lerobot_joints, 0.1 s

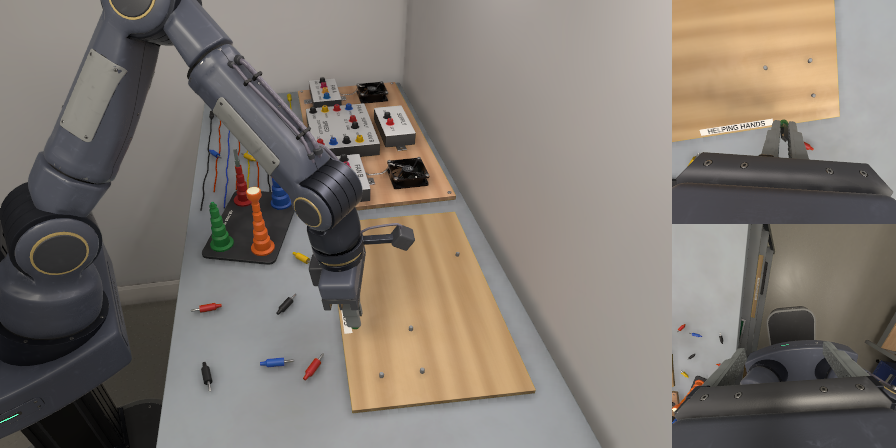R joints -61 23 -9 87 -9 87 55, 304 54 324, 0 0 -100, 0 -100 0, 110. L joints 98 19 52 106 -41 44 30, 278 559 83, 8 12 -99, 83 -56 0, 10. Torso joints 533. Base. Camera 711 337 671, -70 32 -64, 44 90 -3
{"right_j1.pos": -61.3, "right_j2.pos": 22.7, "right_j3.pos": -8.8, "right_j4.pos": 87.2, "right_j5.pos": -8.6, "right_j6.pos": 86.7, "right_j7.pos": 54.5, "right_grip.pos": 100, "left_j1.pos": 97.5, "left_j2.pos": 18.6, "left_j3.pos": 51.5, "left_j4.pos": 105.9, "left_j5.pos": -40.9, "left_j6.pos": 44.4, "left_j7.pos": 29.8, "left_grip.pos": 9, "t1.pos": 533.2, "forward.pos": 0.0, "left.pos": 0.0, "turn_left.pos": 0.0}

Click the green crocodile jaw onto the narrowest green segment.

{"right_j1.pos": -61.3, "right_j2.pos": 22.6, "right_j3.pos": -8.8, "right_j4.pos": 87.2, "right_j5.pos": -8.6, "right_j6.pos": 86.6, "right_j7.pos": 54.5, "right_grip.pos": 100, "left_j1.pos": 112.8, "left_j2.pos": 8.5, "left_j3.pos": 56.7, "left_j4.pos": 113.9, "left_j5.pos": -27.5, "left_j6.pos": 39.1, "left_j7.pos": 15.1, "left_grip.pos": 0, "t1.pos": 533.2, "forward.pos": 0.0, "left.pos": 0.0, "turn_left.pos": 0.0}
